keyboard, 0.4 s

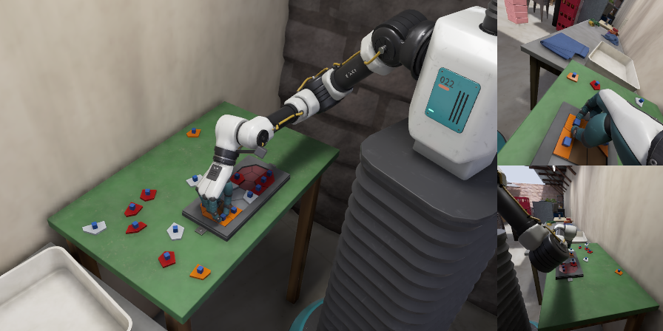R -40 831 793, 16 98 -13, -61 -1 -79, 4, tips 16 34 124, 16 61 125, 7 45 65, -10 41 58, -22 42 52. Base. Camera 1726, 2 64 77, 100 -3 0

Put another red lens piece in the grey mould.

> a10 r26 s10 k1 e2 l1 z7 thumb 0 -2 0 index -1 1 0 middle -1 1 4 ring 0 0 2 little -1 -1 3
